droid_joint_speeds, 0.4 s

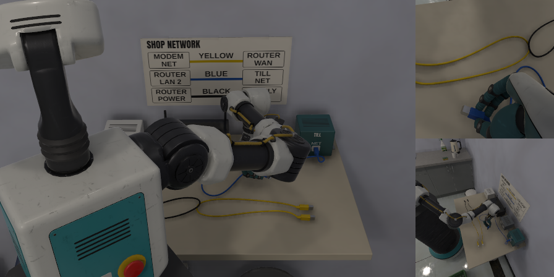R joints 1 62 77 71 -96 -101, 268 -616 52, -14 -44 -89, -7 90 -43, 8, tips 15 36 123, 23 59 125, 5 58 124, -10 43 55, -22 42 50. Torso joints 444. Base. Camera -584 135 994, 67 -45 -59, -56 -83 -2

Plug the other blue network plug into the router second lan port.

[-0.02, -0.04, 0.23, -0.17, 0.30, 1.35, 1.00, 0.000, 0.000, 0.000, 0.000, 0.000, 0.000, 0.000, 0.000, 0.000, 0.000, 0.000, 0.000, 0.000, 0.000, 0.000, 0.000, 0.000, 0.000, 0.000]
